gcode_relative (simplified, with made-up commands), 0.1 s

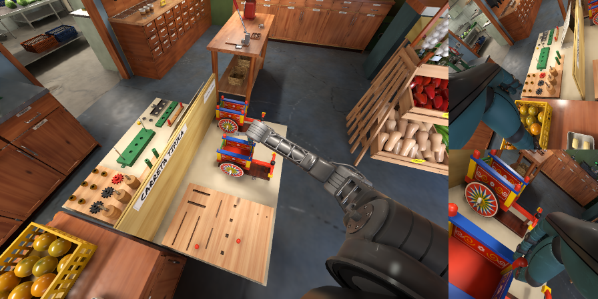R 481 -561 1098, -1 1 -100, 48 -88 -1, 10, tips 14 31 124, 25 55 126, 6 57 125, -11 43 56. L 420 401 1541, 0 0 -100, -88 47 0, 96, tips 15 12 123, 21 -106 124, 4 -106 125, -13 -107 122. Base. Head -48 55. Camera 209 -54 1805, 39 -43 -81, -74 -67 0

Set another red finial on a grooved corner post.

T1 G91 G1 X-0.8 Y-7.9 Z-7.6 A0.4 B0.0 C-0.9 S0.0
